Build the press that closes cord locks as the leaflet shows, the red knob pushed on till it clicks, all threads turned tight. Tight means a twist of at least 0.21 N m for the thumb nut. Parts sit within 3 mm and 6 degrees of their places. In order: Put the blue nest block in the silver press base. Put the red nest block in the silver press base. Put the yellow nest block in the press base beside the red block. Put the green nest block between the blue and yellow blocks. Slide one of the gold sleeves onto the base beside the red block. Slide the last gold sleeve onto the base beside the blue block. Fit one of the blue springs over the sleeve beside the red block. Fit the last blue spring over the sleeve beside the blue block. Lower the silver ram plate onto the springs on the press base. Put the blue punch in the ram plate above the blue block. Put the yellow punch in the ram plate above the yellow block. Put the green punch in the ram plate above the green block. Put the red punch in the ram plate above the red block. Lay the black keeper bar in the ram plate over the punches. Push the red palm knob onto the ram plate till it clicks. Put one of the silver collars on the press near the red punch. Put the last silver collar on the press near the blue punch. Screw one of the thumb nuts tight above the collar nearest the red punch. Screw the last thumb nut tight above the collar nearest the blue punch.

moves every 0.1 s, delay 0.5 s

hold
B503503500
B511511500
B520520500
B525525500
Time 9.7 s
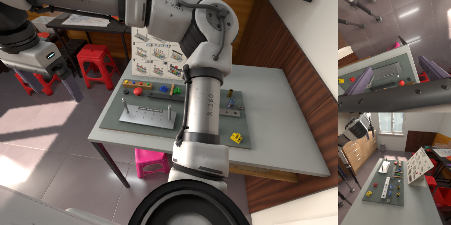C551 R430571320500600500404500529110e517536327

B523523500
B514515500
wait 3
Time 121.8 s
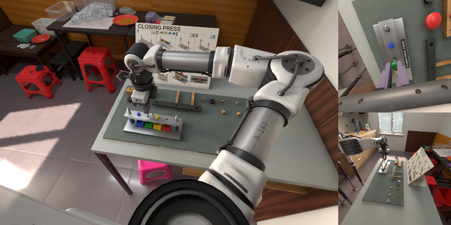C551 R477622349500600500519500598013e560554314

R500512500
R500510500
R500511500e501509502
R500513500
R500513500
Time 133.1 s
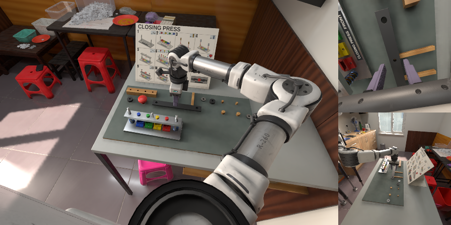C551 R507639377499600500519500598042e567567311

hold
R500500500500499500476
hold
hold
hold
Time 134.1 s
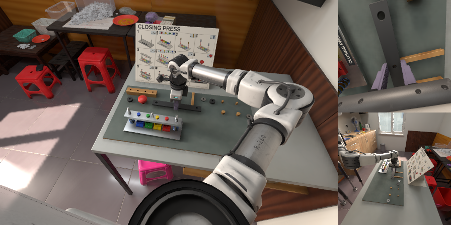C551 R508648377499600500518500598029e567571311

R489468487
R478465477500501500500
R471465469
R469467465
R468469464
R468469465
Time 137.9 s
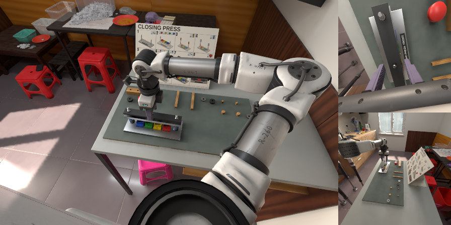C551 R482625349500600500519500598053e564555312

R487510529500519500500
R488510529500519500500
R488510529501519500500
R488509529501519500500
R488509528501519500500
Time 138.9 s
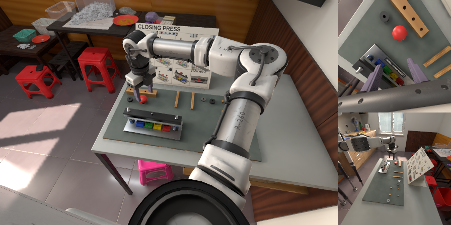C551 R472623372500600500567500574059e547554323

R498515504500503500500
R500506501
hold
R500500500
hold
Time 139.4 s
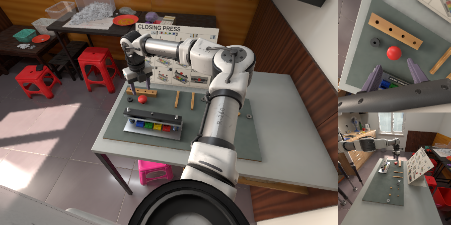C551 R466631385500600500586500551059e537559330

R499505500
R499514500
R499521500
R500523501
R500522500
R500519500
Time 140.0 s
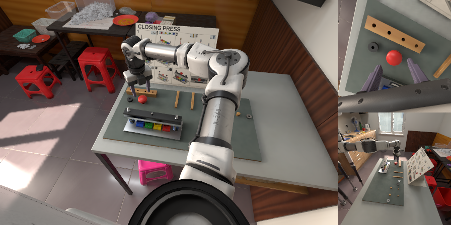C551 R466635387500600500587500548059e535562331

R500513500
hold
hold
R500500500
R500500500500500500475
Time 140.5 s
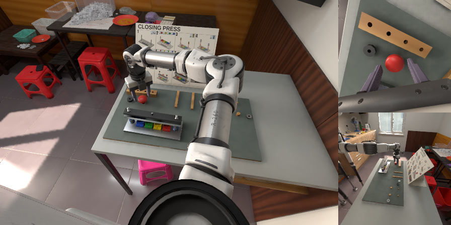C551 R465644387500600500587500549059e535566332

hold
hold
hold
hold
hold
R500493500
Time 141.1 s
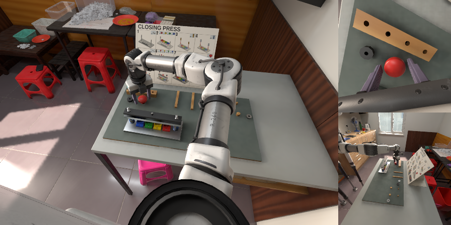C551 R465647387500600500587500548059e534568332

R500481499
R504470492500496500500
R509466479500489500500
R514466469500483500500
R515468464500481500500
R516470463499481500500
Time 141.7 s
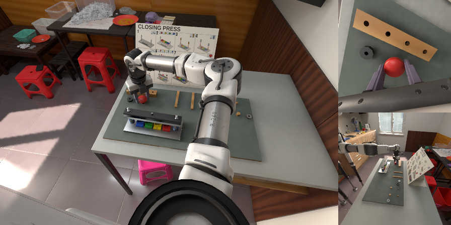C551 R465647387500600500587500548044e534568332

R516470463499481500500
R516470463499481500500
R515470462499480500500
R515471463499481500500e524489478
R515472464500481500500
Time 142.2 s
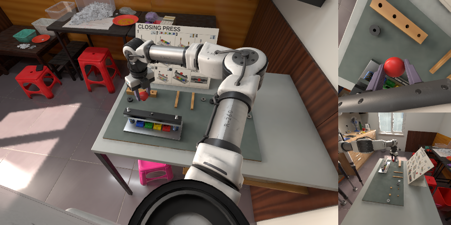C551 R470631376500600501576500565043e544558326

R513481470500484500500
R509497480499489500500
R504507490499495500500
R501507497
R500502499
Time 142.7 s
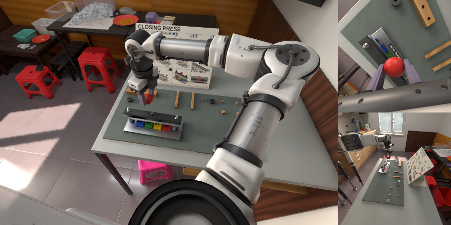C551 R478616357500600500551500586043e558549315

hold
hold
R500508501
R500515501
R499517501
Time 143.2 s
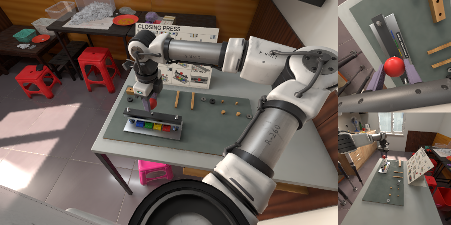C551 R482613348500600500536500593043e564548309

R499513501
R500511500
R500509500
R500509500
R500509500
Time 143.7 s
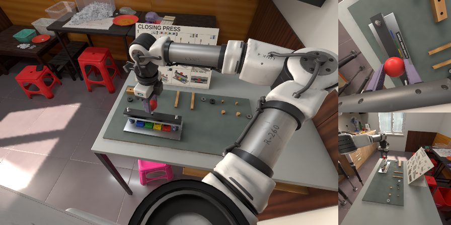C551 R482616348500600500536500593043e564550310

R500510500
R500511500
R500512500
R500516500
R500518500
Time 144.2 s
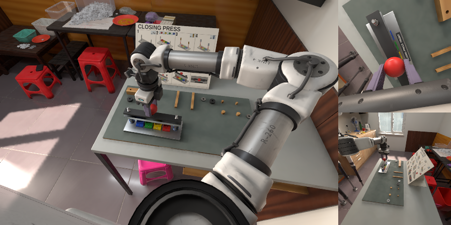C551 R482622349500600500536500593044e563552311

R500518500
R500512501
R500503501
R500495500
R500489500
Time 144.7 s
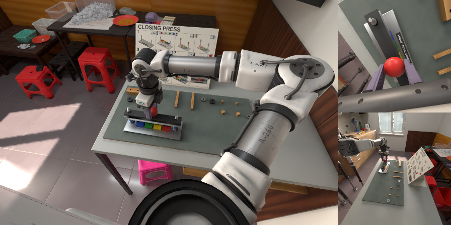C551 R482626349499600501536500593044e564554312

R500492500
hold
hold
hold
hold
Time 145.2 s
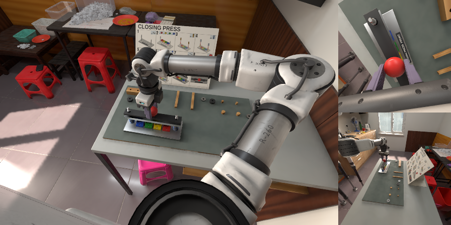C551 R482624349500600500536500593044e563553311

R500502500
R500505500500499500511
hold
R500501500
hold
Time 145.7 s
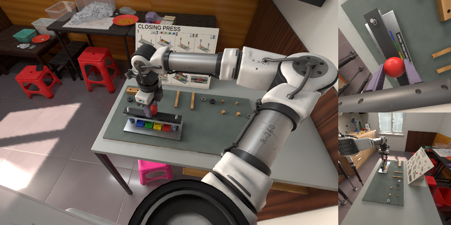C551 R482623349500600500536500593043e564553311

hold
hold
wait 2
R500498500
R500488500
R502478500
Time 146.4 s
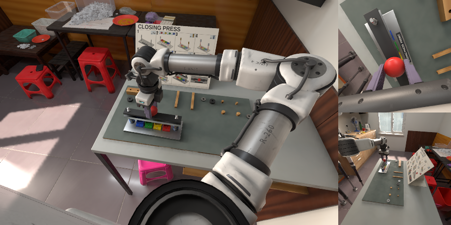C551 R482624349499600500536500593043e564553311

R512473502
R525476504500499500500
R541489506
R551503506500498500482
R558512507499497500500
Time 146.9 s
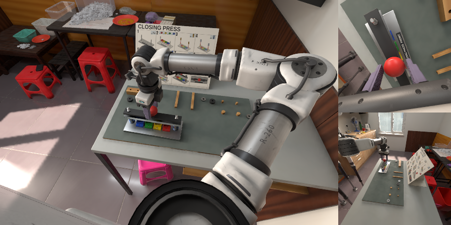C551 R482623349500600500536500593054e564553311

R558513507499497500500
R558513508500497499500
R558513507
R559513508500497499500
R558512507500497500500
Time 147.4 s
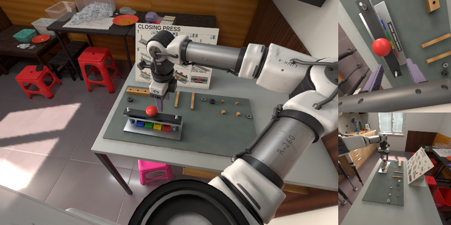C551 R496615351499600500534500594054e572550301

R558512508500497500500
R558512507500498500500
R558512507500498499500
R557512507500497499500
R557513508500497499500
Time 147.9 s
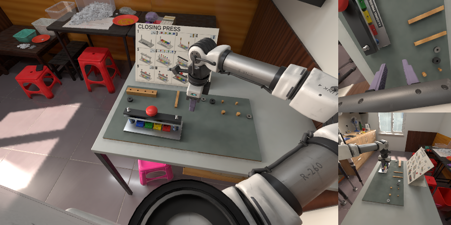C551 R525621355500600500529500596036e584556285

R558513508500497500500
R558512507
R557512507500498500500
R555514507500497499500
R550518507
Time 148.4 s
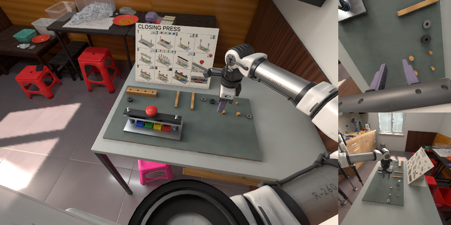C551 R554627358499600500525501597036e589562275

R535521504501498499500
R518522502
R505515501
hold
hold
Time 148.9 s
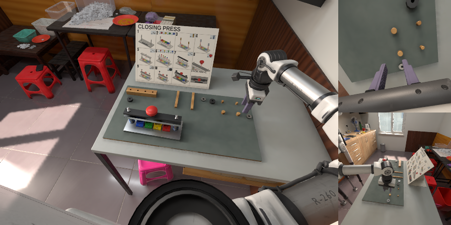C551 R583634362499600499520501598036e590567273

hold
R500509500
R499519499
R499524499
R499520500
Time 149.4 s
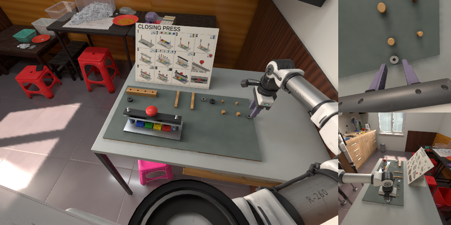C551 R593642364500600500519500598036e590572274

R500512500
R500505500
hold
R500500500500500500475
hold
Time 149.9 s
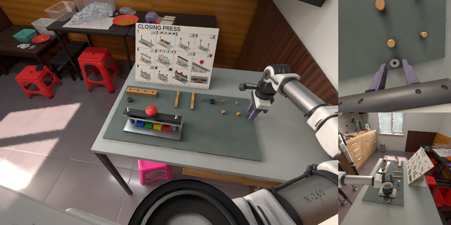C551 R593647363500600500519500598036e590575274

hold
hold
hold
hold
R500498500
R499488500
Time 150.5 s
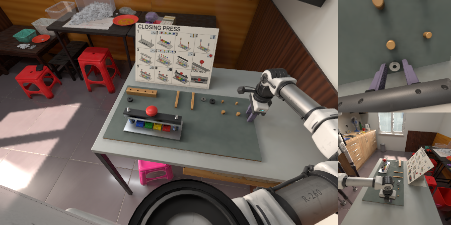C551 R593651363500600500519500598036e590577274

R495476499e501491497
R480470496
R463471491
R451474489
R447476488
R446478488
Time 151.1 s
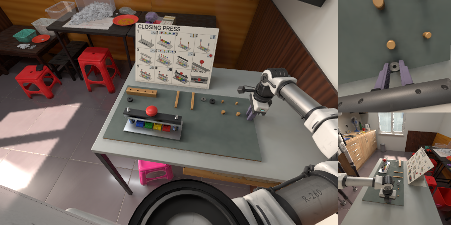C551 R592649363500600500519500598022e590576274

R446479488
R446478488
R446478488
R446478489
R446478489
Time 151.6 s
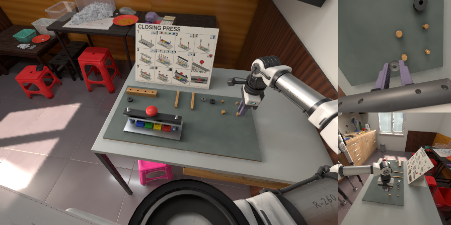C551 R575635359500600500518499598022e591568270

R446478488500500501500
R446478488
R446478488
R446478488
R447483488
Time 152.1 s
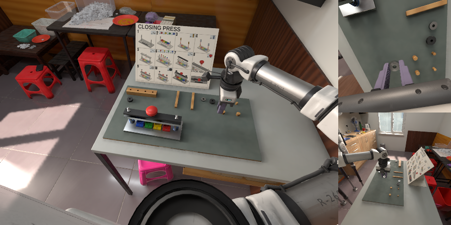C551 R548625353500600500519500598022e589560273

R451489489
R467504493
R484516497
R496515499
R499506500
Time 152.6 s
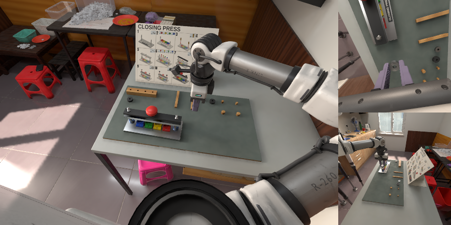C551 R521613347500600500519500598022e584552282

hold
hold
R500508501
R500515501
R500516500
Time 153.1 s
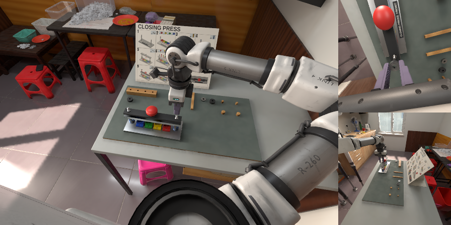C551 R506615343500600500519500598022e579551290

R500512500
R500509500
R500508500
R500508500
R500509500
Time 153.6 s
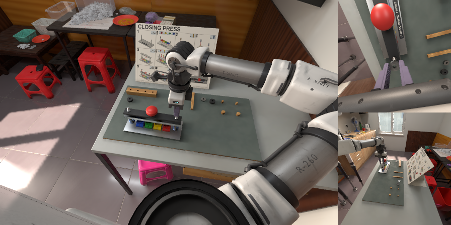C551 R506619344500600500519500598022e579552291

R500509500
R500509500
R500506500
hold
hold
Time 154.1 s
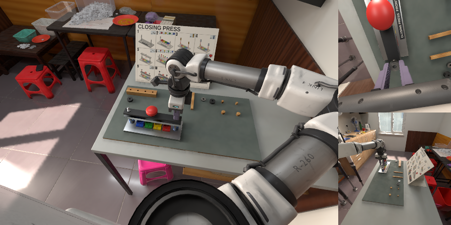C551 R506624344500600500519500598022e580554291

R500500500500500500511
hold
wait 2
R500498500500500500504
R500489500
R501480502
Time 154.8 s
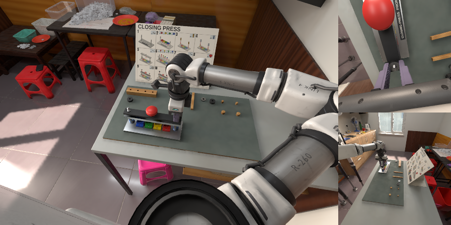C551 R506627344500600500519500598022e580556292

R509478511
R517485522
R526499532
R530510539
R533517541
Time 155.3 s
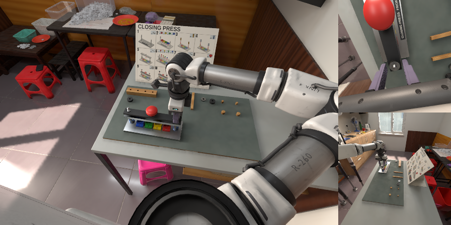C551 R506625344500600500518500598037e580555292

R532518542
R533518541
R532517541
R533517542
R532518541
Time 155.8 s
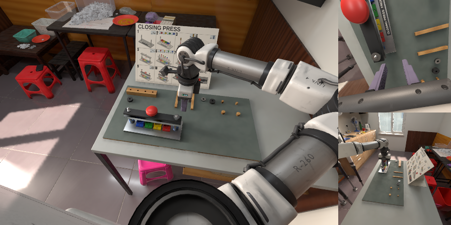C551 R515621356499600500519500598037e580555292

R530521539500501499500
R527523534
R518524524
R509522512
R502514504
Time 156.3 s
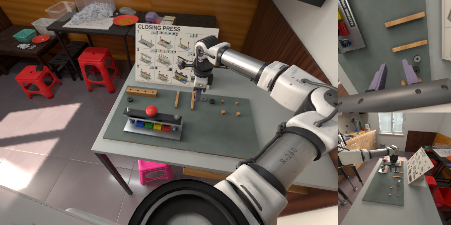C551 R531629377499600499518501598037e577563299

hold
R500501500
hold
hold
R500510500
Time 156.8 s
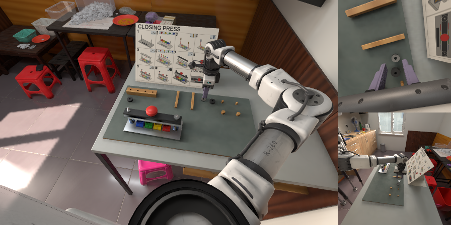C551 R543640391499600499519501598037e572570306

R500519500
R500524500
R500520500
R500512500
R500505500
hold
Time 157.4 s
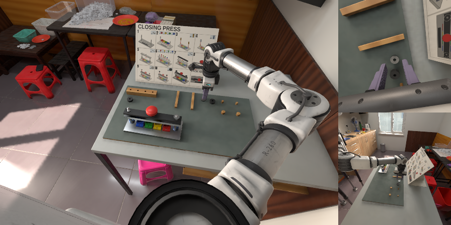C551 R543643391500600500519500598037e572572306

R500501500500500500475
hold
hold
hold
hold
